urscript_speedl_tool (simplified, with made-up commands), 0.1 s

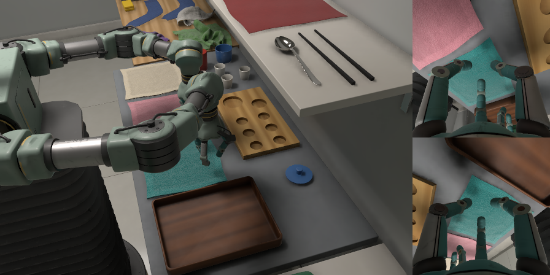R -39 800 857, -1 100 0, -97 -1 -25, 40, tips 0 -28 147, 24 14 147, -24 14 147. L -87 799 1039, -1 100 0, 97 0 25, 40, tips 0 28 147, 24 -14 146, -24 -14 146. Base. Camera 899, -4 65 76, 100 6 0

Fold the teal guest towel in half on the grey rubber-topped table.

right: speedl(in_tool([-0.005, -0.017, 0.064, 0.00, 0.00, 0.00]), a=5)
right: rq_move(182)
right: set_thumb([0.000, 0.000, 0.000])
right: set_index([0.000, 0.000, 0.000])
right: set_middle([0.000, 0.000, 0.000])
left: speedl(in_tool([0.002, 0.019, 0.062, 0.00, 0.00, 0.00]), a=5)
left: rq_move(183)
left: set_thumb([0.000, 0.000, 0.000])
left: set_index([0.000, 0.000, 0.000])
left: set_middle([0.000, 0.000, 0.000])
set_base([0.000, 0.000, 0.00])
